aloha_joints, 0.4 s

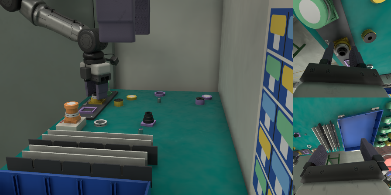R joints 28 46 -50 121 51 -98 57, 385 -229 280, 0 0 -100, 0 -100 0, 94. L joints -34 23 -10 107 14 -69 72, 156 301 38, 0 0 -100, 83 -56 0, 45. Torso joints 604. Base. Camera 467 -595 302, -15 95 -29, 99 16 -1
[-0.590, 0.397, -0.169, 1.861, 0.239, -1.206, 1.260, 0.48, 0.482, 0.803, -0.879, 2.105, 0.882, -1.717, 0.989, 1.00, 0.604, 0.000, 0.000, 0.000]

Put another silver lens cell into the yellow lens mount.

[-0.551, 0.426, -0.141, 1.949, 0.284, -1.328, 1.262, 0.26, 0.484, 0.802, -0.879, 2.104, 0.882, -1.717, 0.989, 1.00, 0.604, 0.000, 0.000, 0.000]
